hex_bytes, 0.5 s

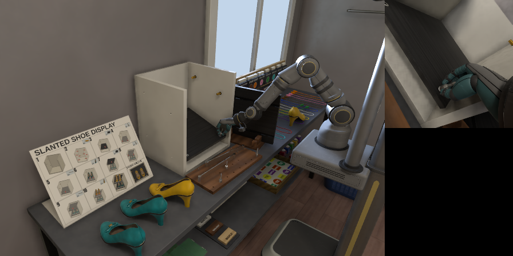R 165 675 1277, -23 95 20, -86 -30 41, 7, tips 13 30 104, 20 50 105, 6 48 105. Base. Camera 773, 1 45 89, 100 -2 0

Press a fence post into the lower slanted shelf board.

8077F8833800800800FFF80C8107F9800800800800800800800800800
